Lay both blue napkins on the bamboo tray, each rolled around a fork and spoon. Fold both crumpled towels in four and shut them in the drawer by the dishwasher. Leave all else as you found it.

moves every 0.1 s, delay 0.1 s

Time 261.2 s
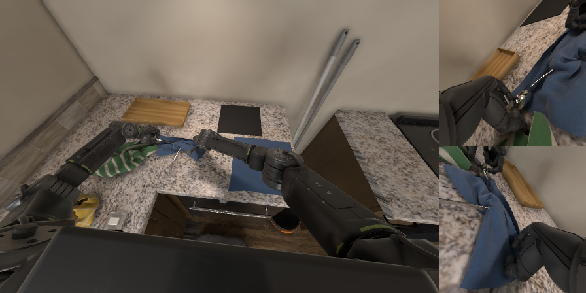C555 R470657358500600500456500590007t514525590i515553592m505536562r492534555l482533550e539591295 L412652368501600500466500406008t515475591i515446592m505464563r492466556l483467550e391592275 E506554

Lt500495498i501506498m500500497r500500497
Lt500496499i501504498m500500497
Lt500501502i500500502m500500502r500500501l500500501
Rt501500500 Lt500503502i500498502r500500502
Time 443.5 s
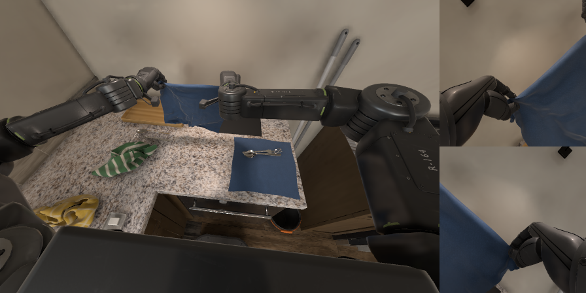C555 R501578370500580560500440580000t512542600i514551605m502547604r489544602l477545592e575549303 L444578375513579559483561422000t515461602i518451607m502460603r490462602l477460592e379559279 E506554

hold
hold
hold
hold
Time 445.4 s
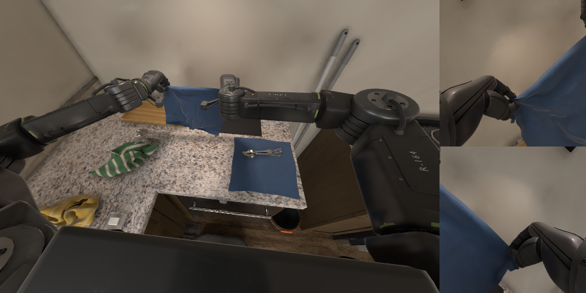C555 R501584374500581558500442581000t512542600i514551605m502547604r489544602l477545592e573553303 L445584379513581557482558421000t515461602i518451607m502460603r490462602l477460592e381561282 E506554

R500532489494500500500e497512500 L501531489493500502500
R499530480493500500500 L500529480493500502500
R498529473492499500500 L499529472493500502500
R498529468492499500500 L498528468492500502500e493500489
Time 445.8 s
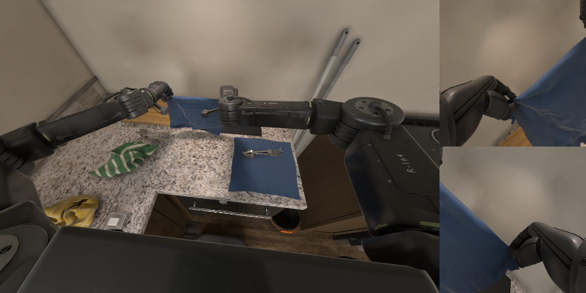C555 R501595372500585552500448585000t512542600i514551605m502547604r489544602l477545592e572557303 L445595378511585551481552417000t515461602i518451607m502460603r490462602l477460592e382564282 E506554

R498529464491499500500 L497528464492499502500e491498486
R498528461491500500500 L498527462491500502500
R497528460491499500500 L498528460491500502500
R496527460492499500500e500506499 L497528460492500502500
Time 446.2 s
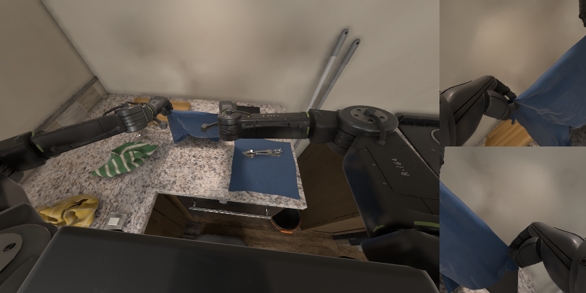C555 R500605361499590544499456590000t512542600i514551605m502547604r489544602l477545592e574562302 L444605367509590543481544412000t515461602i518451607m502460603r490462602l477460592e379564278 E506554

R496528462492499500500e494494503 L497528462492500502500
R497528465492499500500e492486505 L497528464492500502500
R498528467492499499500e491487505 L498528467492500501500
R499528469492499499500e491492504 L498529468493500501500
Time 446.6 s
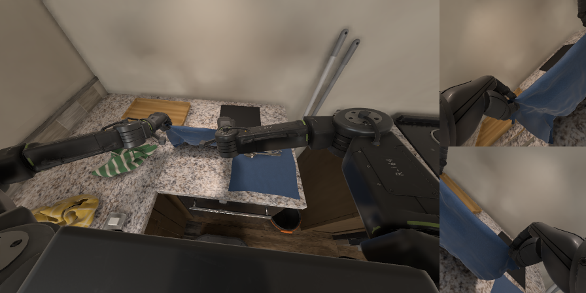C555 R498615349499593536498464593000t512542600i514551605m502547604r489544602l477545592e573562303 L443615354507594535480535409000t515461602i518451607m502460603r490462602l477460592e376564273 E506554

R499529469493499499500e491498503 L499529469493500501500
R498529469493498500500e489500503 L498530469494500502500
R498529469493498500500e490504502 L498529469493500502500
R498529469493498500500e490508501 L498529469494500502500
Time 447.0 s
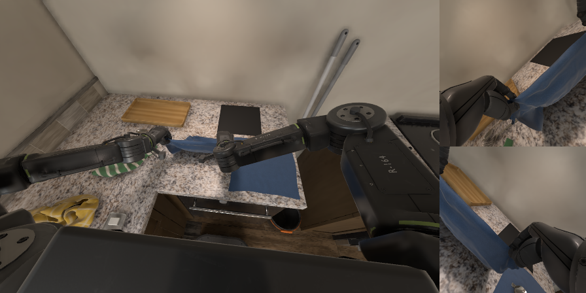C555 R498625338499596528497472596000t512542600i514551605m502547604r489544602l477545592e570561304 L442625344506596527480528406000t515461602i518451607m502460603r490462602l477460592e375565269 E506554

R498529469493498500500e490508501 L498529469494500502500
R498529469494498500500e489509501 L498529469494500501500
R498529468494498500500e487509501 L498529468494500501500
R498528468494498499500e486509501 L498528468494500501500
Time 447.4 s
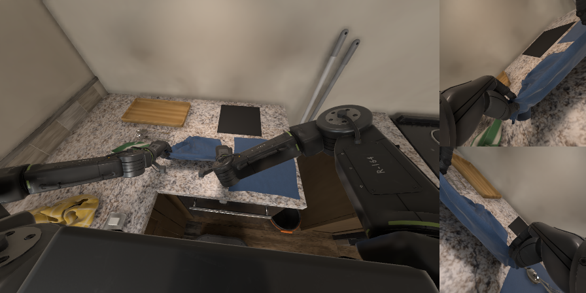C555 R497635328498598521494479598000t512543600i514551605m502547604r489544602l477545592e566563304 L441635334504598521479521404000t515461602i518451607m502460603r490462602l477460592e374566267 E506554

R497527467494498499500i503480491e483506502 L498527467494500501500
R497526467495498499500e481506502 L498526467494500501500
R498524468495498500500e480504502 L498523469495500501500
R498520471496498500500t506521487e480502502 L498520471496500501500
